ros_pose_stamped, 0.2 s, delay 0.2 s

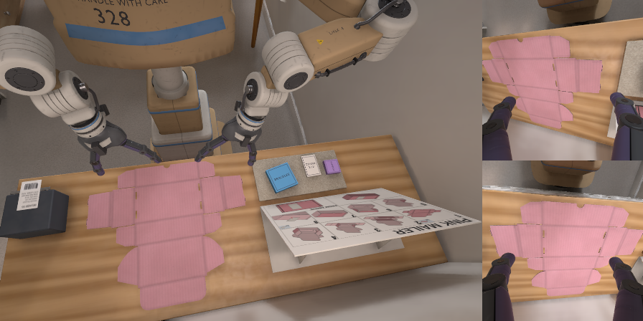R 356 -101 164, 20 14 -97, -4 99 14, 126, tips 0 -74 146, 0 74 147. L 375 147 164, 20 -34 -92, 7 94 -34, 126, tips 0 75 146, 0 -74 147. Base. Camera 618 104 754, -37 13 -92, 16 98 7
right_pose: {position: {x: 0.3565, y: -0.1014, z: 0.1642}, orientation: {x: -0.014, y: 0.992, z: 0.070, w: 0.103}}
right_gripper: {position: 0.1261}
right_thumb: {thumb_x: 0.0000, thumb_y: -0.0745, thumb_z: 0.1461}
right_index: {index_x: 0.0000, index_y: 0.0737, index_z: 0.1467}
left_pose: {position: {x: 0.3752, y: 0.1470, z: 0.1637}, orientation: {x: 0.015, y: 0.979, z: -0.173, w: 0.102}}
left_gripper: {position: 0.1261}
left_thumb: {thumb_x: 0.0000, thumb_y: 0.0745, thumb_z: 0.1460}
left_index: {index_x: 0.0000, index_y: -0.0741, index_z: 0.1465}
base: {forward: 0.0000, left: 0.0000, turn_left: 0.000}

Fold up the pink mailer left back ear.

right_pose: {position: {x: 0.3561, y: -0.1015, z: 0.1526}, orientation: {x: -0.014, y: 0.992, z: 0.070, w: 0.103}}
right_thumb: {thumb_x: 0.0000, thumb_y: -0.0744, thumb_z: 0.1461}
right_index: {index_x: 0.0000, index_y: 0.0736, index_z: 0.1468}
left_pose: {position: {x: 0.3754, y: 0.1470, z: 0.1522}, orientation: {x: 0.015, y: 0.979, z: -0.173, w: 0.102}}
base: {forward: 0.0001, left: 0.0001, turn_left: 0.000}
